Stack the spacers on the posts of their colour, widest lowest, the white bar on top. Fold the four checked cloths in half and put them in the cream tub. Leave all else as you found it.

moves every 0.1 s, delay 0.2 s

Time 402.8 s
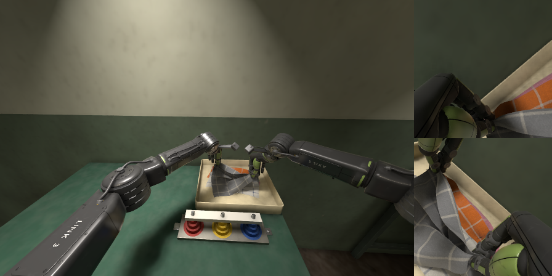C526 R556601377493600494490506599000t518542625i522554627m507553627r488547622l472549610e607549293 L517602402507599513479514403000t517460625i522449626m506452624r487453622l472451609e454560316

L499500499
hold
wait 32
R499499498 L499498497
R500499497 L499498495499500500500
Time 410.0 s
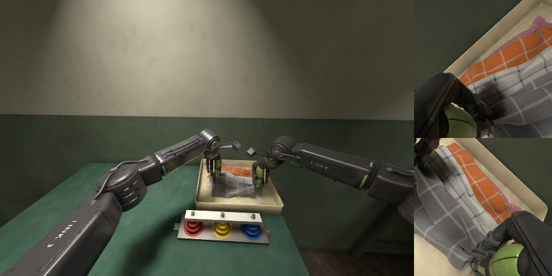C526 R558607366494596474490526596000t518542625i522554627m507553627r488547622l472549610e608550293 L515605381503598478479479404000t516459625i522448626m506452624r487453622l472451609e451560316

R499501496498500500500 L499502494497500500500
R499501497 L499502494498500500500
R500501497499500500500 L499502495498500500500
R500501497498500500500 L498502495497500501500
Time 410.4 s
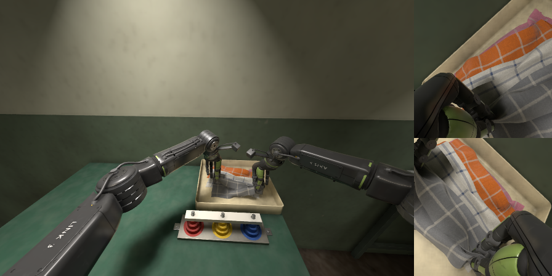C526 R559608365494596472491528596000t518542625i522554627m507553627r488547622l472549610e608550293 L515606379503597474479475405000t516459625i522448626m506451624r487453622l472451609e451561316

R500501497498500500500 L498502495497500501500
R499501497 L499502495498500500500
R499501497499500499500 L499503495498500500500
R499501497498500499500 L498503495497500500500
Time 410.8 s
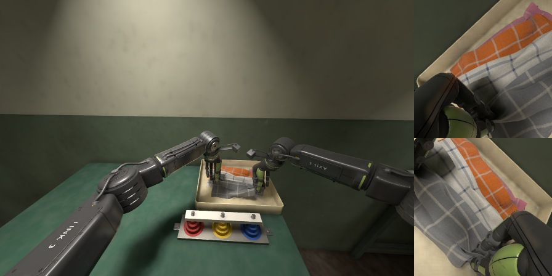C526 R559609364494595469490530595000t518542625i522554627m507553627r488547622l472549610e608550293 L514608377502595470480471406000t516459625i522448626m506451624r487453622l472451609e451561316

R499501497498500500500 L498503495497500500500
R499502497 L498503495497500500500
R500501497499500500500 L499503495
R500500498 L499501496499500500500
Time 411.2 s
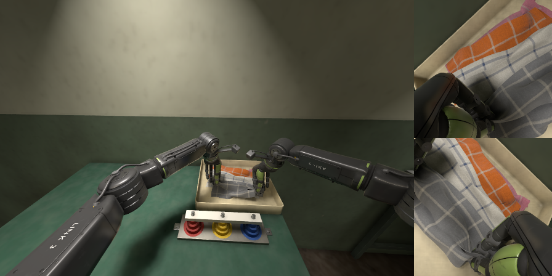C526 R559610363494594467491532594000t518542625i522554627m507553627r488547622l472549610e608551293 L514609375502594466480467408000t516459625i522448626m506451624r487453622l472451609e451562316

R499500498499500500500
hold
hold
L499499499
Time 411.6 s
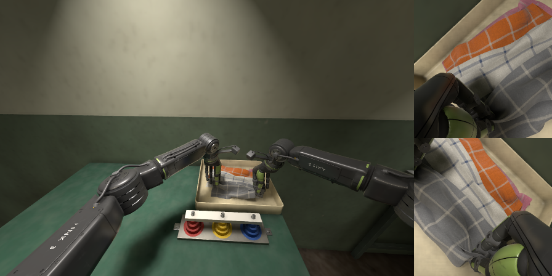C526 R559610363494594466490534594000t518542625i522554627m507553627r488547622l472549610e607551293 L514610374502594465480467408000t516459625i522448626m506451624r487453622l472451609e451563316

hold
L499499499
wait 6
R499498500 L499499498501500500500e500497501
R499497500 L498500497503500500500
R498496500 L497500495505500500500
R498496501 L496501494507500500500
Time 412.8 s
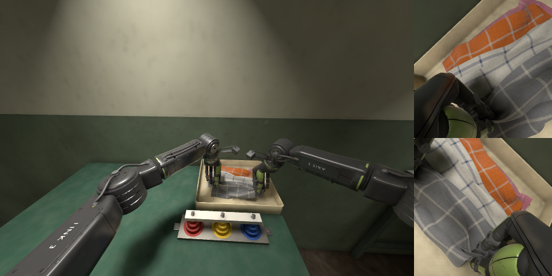C526 R559610363494594466490534594000t518542625i522554627m507553627r488547622l472549610e607551293 L514610374502595468480469407000t516459625i522448626m506451624r487453622l472451609e450562316

R497496501 L496502494508500499500
R497496501 L496503493508500499500
R498496501 L497502493508500499500
R498496501 L497502494508500499500
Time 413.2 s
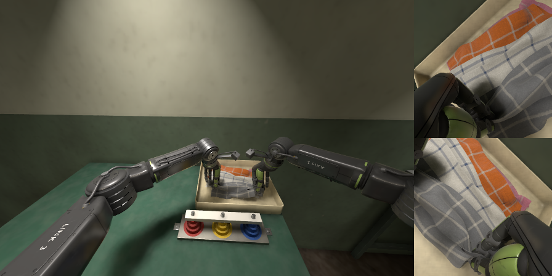C526 R558609364494594466490534594000t518542625i522554627m507553627r488547622l472549610e606550294 L513611372503598478480479404000t516459625i522448626m506451624r487453622l472451609e442564316

R497495501500501500500 L497503495509500499500
R497495501 L497504495508500500500
R498496501 L498504495505500500500
R499496501 L499504497503500500500
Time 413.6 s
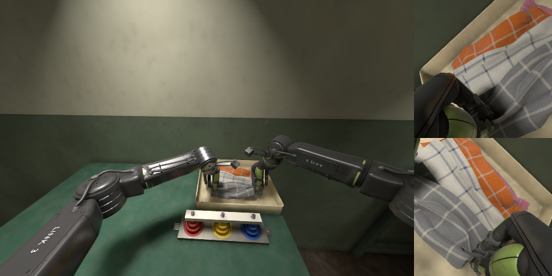C526 R557607364494594466491534594000t518542625i522554627m507553627r488547622l472549610e606550295 L512613371503600491480492402000t516459625i522448626m506452624r487453622l472451609e437566315

R498496501 L499504498
hold
hold
hold
